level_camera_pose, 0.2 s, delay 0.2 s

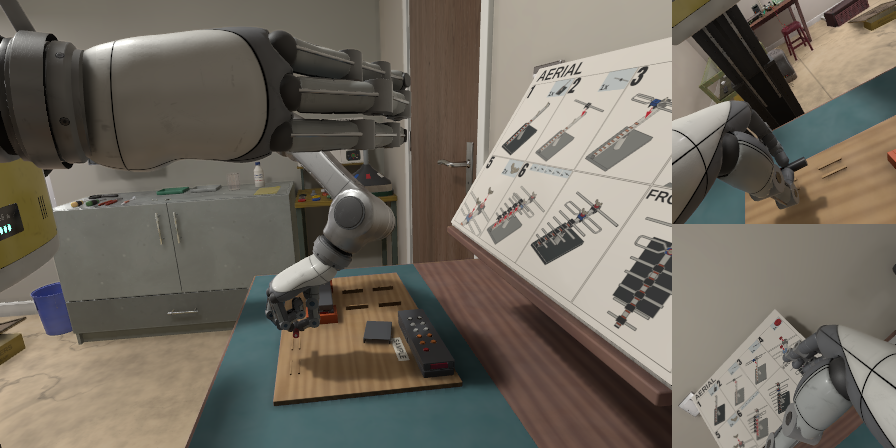R -14 -15 305, 49 14 86, 87 -1 -49, 104, tips 9 -10 133, 25 112 135, 7 113 135, -11 113 131. L -90 342 606, -4 99 10, 99 2 15, 0, tips 18 -41 123, 19 -61 124, 7 -48 68, -11 -46 61. Base. Camera 410, -2 25 97, 100 6 0
R496496326549514586587499451104t500500500i500500500m500500500r500500500 L477586402496599510599502515000t500500500i500500500m500500500r500500500 B500500500

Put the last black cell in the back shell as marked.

R497496326549514586587498451104 L481584425489599506599510513000t500491496i502507496r500499499
